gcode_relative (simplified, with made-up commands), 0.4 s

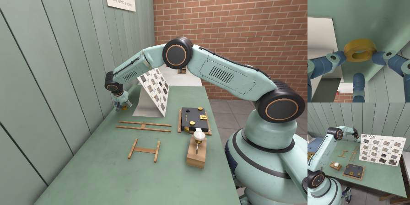R 655 -225 84, 11 -54 -83, 91 -29 30, 36, tips 0 -28 147, 24 16 147, -18 10 145. Base. Camera 290 495 524, 20 -85 -49, -98 -20 -6

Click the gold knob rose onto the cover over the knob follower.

G91 G1 X-63.5 Y87.7 Z9.4 A2.2 B-1.2 C-12.4 S18.9
M100 (thumb) 0.0 2.9 -0.7
M100 (index) -4.4 -2.1 -2.2
M100 (middle) 2.8 -1.4 -1.4
